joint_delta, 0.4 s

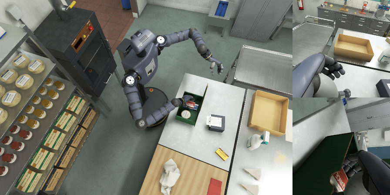R joints 64 41 -79 111 66 -42 -44, 517 -24 53, 56 12 -82, -20 98 1, 54, tips 15 13 125, 21 82 126, 4 82 126, -12 76 122, -28 78 109. L joints 71 60 -55 117 50 -71 106, 601 217 271, 41 -58 -70, -81 -58 0, 34, tips 15 -23 124, 21 -71 125, 4 -72 125, -12 -72 122, -28 -74 109. Torso joints 694. Base. Camera 677 -675 1483, -32 32 -89, 83 55 -11

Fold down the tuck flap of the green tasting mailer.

R504500502503504495502507t500495500i500504500m500502500r500510500l500509500 L500500500500500500500499t500500500i500500500m500501500r500500500l500500500 B500500500
